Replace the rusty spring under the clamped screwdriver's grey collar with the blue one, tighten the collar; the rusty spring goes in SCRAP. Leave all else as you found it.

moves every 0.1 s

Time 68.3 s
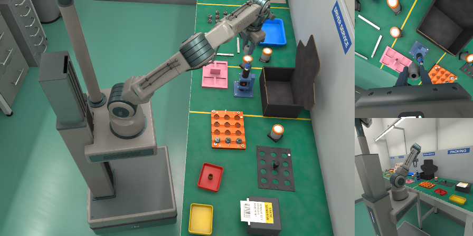C555 R582748513500600500556500417029e520688449

R506513485
R502513495
R501509499500501500500
R500505500
hold
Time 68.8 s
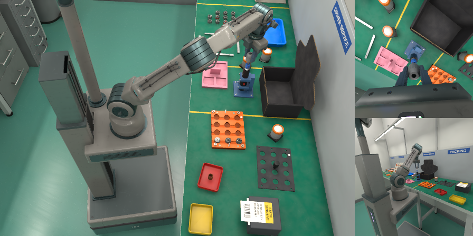C555 R584753509500600500555500416029e521689447

R500501500
hold
hold
hold
hold
R501509500e505506498
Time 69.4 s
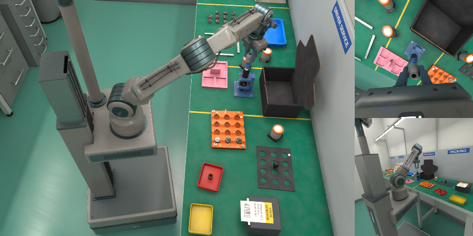C555 R584753509500600500555500416029e521689447

R501517501499499501500e508509498
R501522501e507508499
R500521501500500500500
R500518500
R500514499
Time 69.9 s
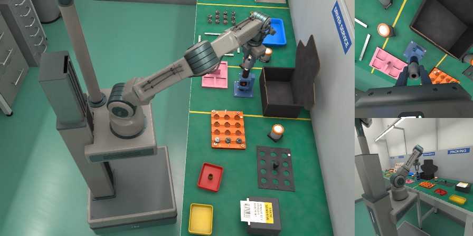C555 R584763509500600500555500417029e524693446

R500509500
R500505500
hold
hold
R500503499500522500500
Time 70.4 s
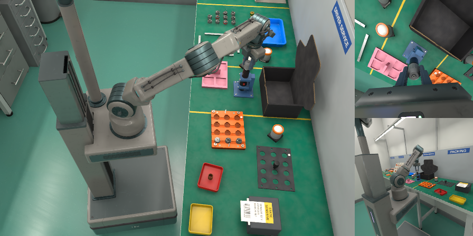C555 R584765509500600500555500417029e525693446

R500503499500545500500
R499503499500556500500
R499503498499557500500
R499502498499557500500
R498502498499557500500
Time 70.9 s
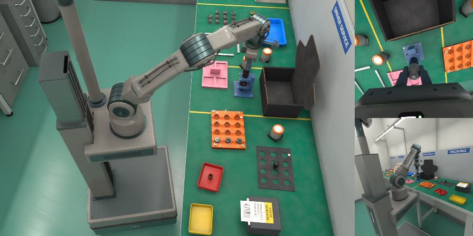C555 R584766509500600500477500403029e520688451

R498502499499556501500
R498502499499556501500
R498502499499557501500e494495511
R498502499499557501500
R497502499499557501500
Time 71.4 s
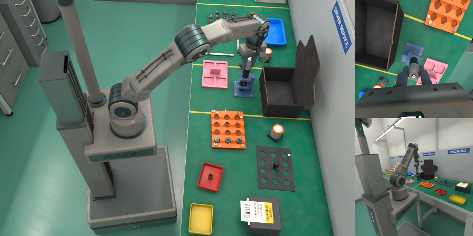C555 R584766509501600501405501468029e516684457

R497502499499557501500
R497502500499557501500
R498502500499556502500
R498502500499556502500
R498502500499557501500
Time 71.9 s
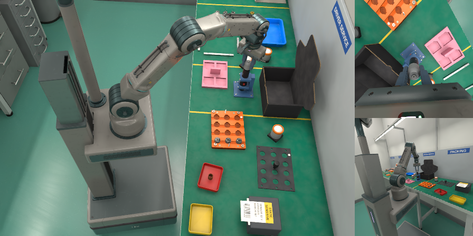C555 R584766509501600500423501564029e512682464

R498502501499557501500
R498502501499557501500
R499502501500557501500
R499502501500556501500
R499502501500556501500e498501510
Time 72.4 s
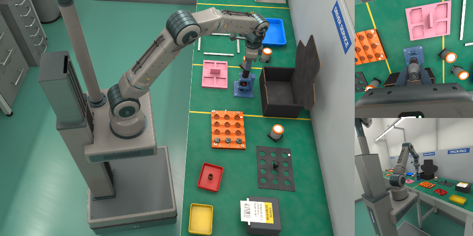C555 R584766510501600500524500597029e509681471

R500501501500557501500
R500501501500557501500
R500501500500557501500
R500501500500556501500
R500501500500556501500
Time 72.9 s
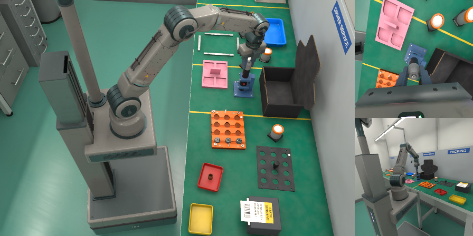C555 R584766510501600500595500530029e507681477

R500501500500556501500
R500501499500556501500
R500501499500556500500
R500501499500554500500
R500501499500547500500
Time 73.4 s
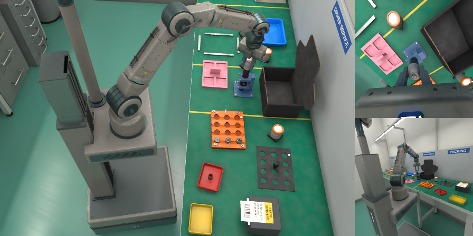C555 R584766510500600500576500435029e504682483

R500500499500537500500
R500500499500521500500
hold
hold
hold
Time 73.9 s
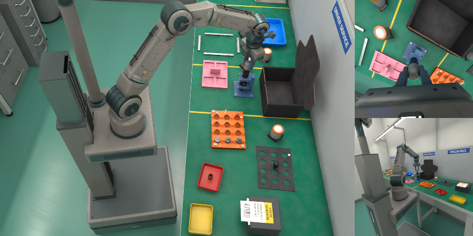C555 R584766510500600500549500413029e503683485

R500500499500500500513
hold
hold
hold
R500500500500488500500
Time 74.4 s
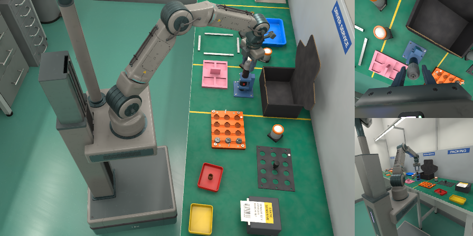C555 R584766509500600500551500414042e503683485

R500500500500466500500
R500500500500449501500
R500499500500444501500
R500499500501444500500
R500499500501443500500e506497484
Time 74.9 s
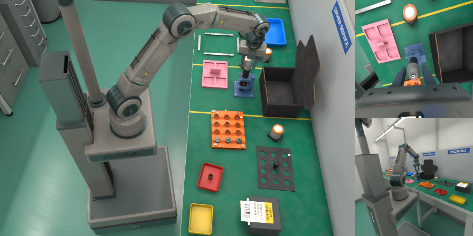C555 R584766509500600500599500488042e506682480

R499500500501443500500
R500501500501444500500
R499501500500444500500
R500500500500443501500
R500500500500443501500
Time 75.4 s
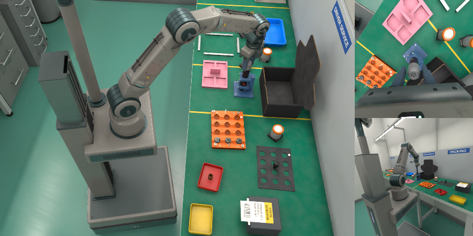C555 R584766509500600500561500579042e508681473

R500500499501443500500
R499500500501444500500
R500500500500444500500
R500501500500443500500
R500500500501443500500
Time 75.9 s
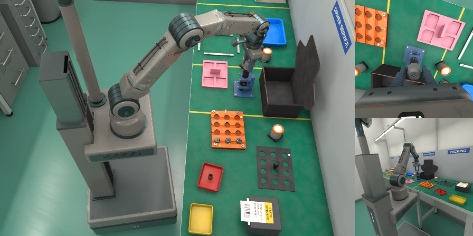C555 R584766509500600500464500593042e511682467

R500499499501444501500
R500500500500444500500
R500500500500443500500
R499500500501443500500
R500500500501444500500
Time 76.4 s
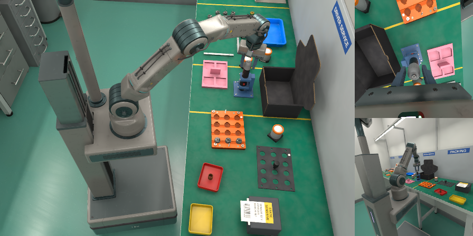C555 R584766509500600500401500517042e515683461

R500500500500444500500e509507485
R500500500500443500500
R500500499501443500500
R500500500501444500500
R499500500501444500500
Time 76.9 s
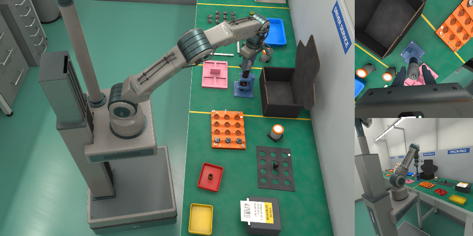C555 R584766509500600500427500432042e519687454

R500501500501443500500
R500500500500443500500
R500500500500444500500
R500500501501444500500
R500500500501448500500
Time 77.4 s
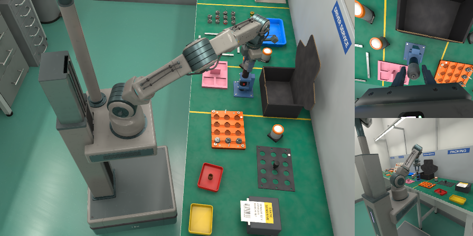C555 R584766509500600500530500405042e523691448

R500500500501457500500
R499500500500471500500
R499500500500487500500
hold
hold
R500500499500500500460
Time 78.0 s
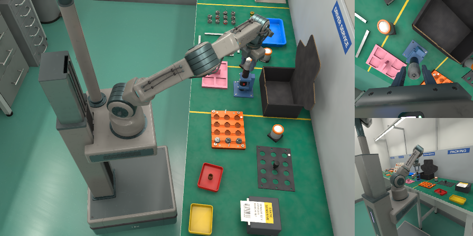C555 R584766509500600500561500421042e525693446

R500499499500500500460
R500499500500500500460
hold
R500500500500513500500
R500500500500535500500
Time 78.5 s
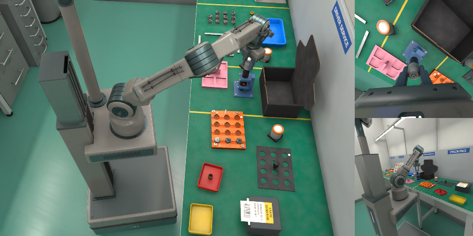C555 R584766509500600500560500420030e524693446

R500500500499550500500
R500500500499555500500e493492510
R500500500499557500500
R500500499499557500500
R500500499499557500500
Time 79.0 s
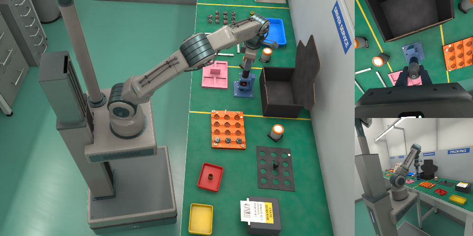C555 R584766509500600501463501407029e520688451

R500500499499556501500
R500500499499556501500
R500500499499557501500
R500500499499557501500
R500500498498557501500
